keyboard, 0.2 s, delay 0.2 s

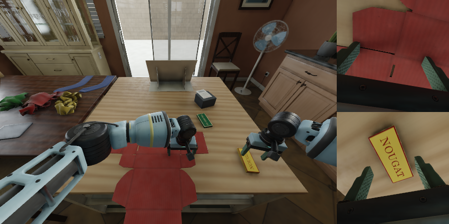R 391 493 251, 1 100 -1, -96 1 26, 74. L 65 543 285, 0 100 0, -100 0 1, 110. Base. Head 0 42. Camera 559, 0 67 74, 100 0 0

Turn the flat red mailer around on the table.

R> a3 r16 w5 e6 L> d4 f1 w13 q7
